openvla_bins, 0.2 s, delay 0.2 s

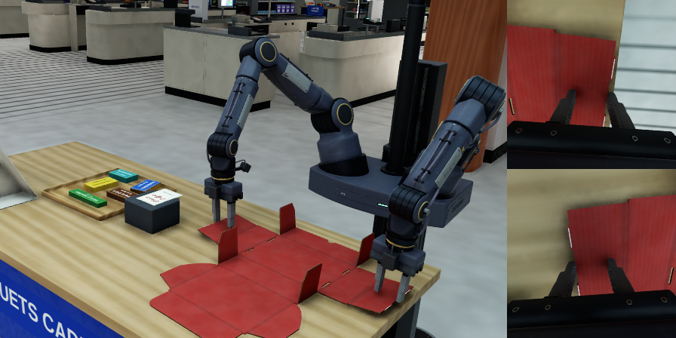R -86 149 1634, 0 96 28, 75 18 -63, 46. L 316 283 1305, -10 93 37, 75 31 -59, 46. Base. Camera 702, 5 -94 -32

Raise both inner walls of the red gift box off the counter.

127 136 131 128 128 128 103 129 136 130 128 128 128 103 128 128 128
